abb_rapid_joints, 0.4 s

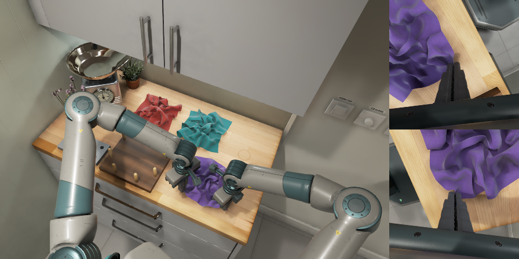R joints 117 21 -117 117 -74 65 21, 497 -58 34, 0 0 -100, 91 -41 0, 2. L joints 115 31 -114 122 -78 70 -29, 492 122 36, 0 0 -100, -92 40 0, 2. Torso joints 650. Base. Camera 19 -74 1092, 57 20 -79, 41 -91 6
T_ROB_R: MoveAbsJ [116.9,20.9,-116.7,117.4,-73.7,65.0,21.2], vmax, fine, tool0;
T_ROB_R: g_MoveTo 2.1;
T_ROB_L: MoveAbsJ [114.6,31.4,-113.9,122.4,-77.7,70.3,-29.0], vmax, fine, tool0;
T_ROB_L: g_MoveTo 2.1;
Set_torso [650.3];
Set_base [0.0,0.0,0.0];

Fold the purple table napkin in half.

T_ROB_R: MoveAbsJ [123.4,25.3,-112.6,120.4,-66.6,70.0,15.3], vmax, fine, tool0;
T_ROB_R: g_MoveTo 4.4;
T_ROB_L: MoveAbsJ [121.6,34.2,-110.1,124.1,-69.2,75.2,-25.3], vmax, fine, tool0;
T_ROB_L: g_MoveTo 2.7;
